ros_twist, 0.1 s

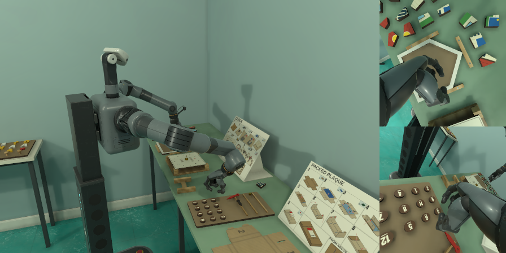R 407 -367 79, 2 -1 -100, -33 95 -1, 14, tips 17 25 107, 26 67 109, 6 44 75, -13 41 66. L 601 356 108, 8 -71 -70, -8 -71 70, 14, tips 17 -25 107, 26 -68 109, 6 -44 74, -13 -40 67. Base. Camera -291 -1381 830, 46 83 -32, 87 -49 -2

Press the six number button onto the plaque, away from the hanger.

right_twist: {linear: {x: -0.003, y: -0.020, z: -0.141}, angular: {x: 0.01, y: 0.02, z: 0.05}}
right_gripper: {position: 0.014}
right_thumb: {thumb_x: 0.000, thumb_y: 0.000, thumb_z: 0.000}
right_index: {index_x: 0.000, index_y: 0.000, index_z: 0.000}
right_middle: {middle_x: 0.000, middle_y: 0.000, middle_z: 0.000}
right_ring: {ring_x: 0.000, ring_y: 0.000, ring_z: 0.000}
left_twist: {linear: {x: 0.000, y: 0.000, z: 0.000}, angular: {x: 0.00, y: 0.00, z: 0.00}}
left_gripper: {position: 0.014}
left_thumb: {thumb_x: 0.000, thumb_y: 0.000, thumb_z: 0.000}
left_index: {index_x: 0.000, index_y: 0.000, index_z: 0.000}
left_middle: {middle_x: 0.000, middle_y: 0.000, middle_z: 0.000}
left_ring: {ring_x: 0.000, ring_y: 0.000, ring_z: 0.000}
cmd_vel: {linear: {x: 0.000, y: 0.000}, angular: {z: 0.00}}
